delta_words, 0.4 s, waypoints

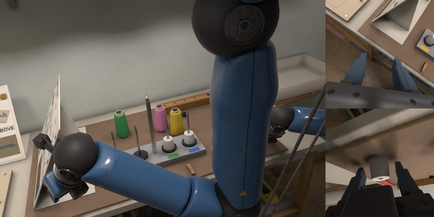R 283 658 844, -7 79 61, -99 0 -11, 62. L -279 482 490, -43 79 44, 72 0 69, 52. Base. Camera 694, -5 51 86, 99 10 0

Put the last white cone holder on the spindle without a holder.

R down 3 near 1 tipaway 1 close 62 L right 0 B500500500
